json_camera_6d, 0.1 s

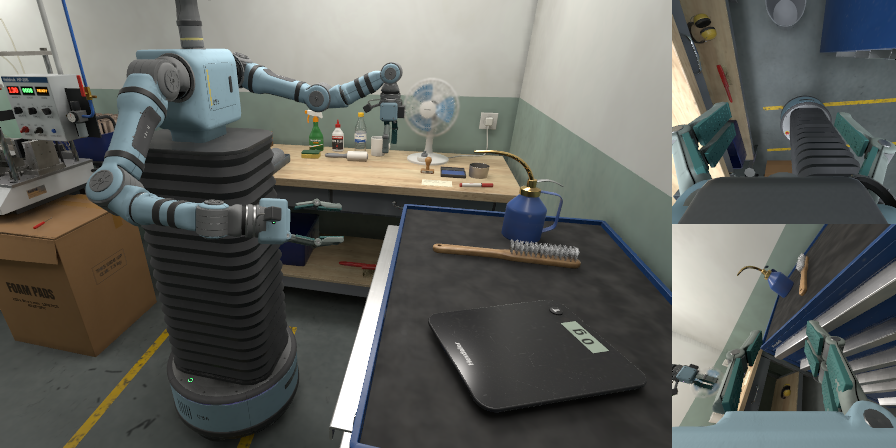R -7 0 774, 97 3 24, 1 98 -18, 56. L 171 -251 1260, 1 91 42, -24 41 -88, 120. Camera 1339, -1 -91 -42
{"right": {"position": [-0.007, 0.000, 0.774], "rotation": [0.237, -0.175, -0.955, 0.010, 0.984, -0.178], "gripper": 0.056}, "left": {"position": [0.171, -0.251, 1.260], "rotation": [0.970, 0.096, -0.222, -0.242, 0.412, -0.879], "gripper": 0.120}}

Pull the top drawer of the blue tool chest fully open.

{"right": {"position": [0.004, 0.018, 0.783], "rotation": [0.133, -0.062, -0.989, 0.001, 0.998, -0.062], "gripper": 0.056}, "left": {"position": [0.171, -0.251, 1.260], "rotation": [0.970, 0.096, -0.222, -0.242, 0.411, -0.879], "gripper": 0.120}}
